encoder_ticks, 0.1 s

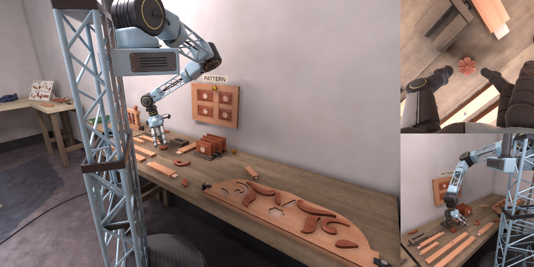R joints -42 103 54 104 63 -73 75, 112 522 54, 23 -5 -97, -12 -99 2, 63, tips 0 -44 176, 30 122 159, 0 42 178, -30 125 157. Torso joints 870. Camera 85 -830 584, 20 92 -35, 98 -22 -2
1568,3223,2659,3230,2761,1220,2899,63,0,-44,176,30,122,159,0,42,178,-30,125,157,870

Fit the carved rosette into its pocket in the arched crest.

1550,3199,2637,3230,2780,1248,2914,63,0,-45,176,30,125,157,0,42,178,-30,125,157,870
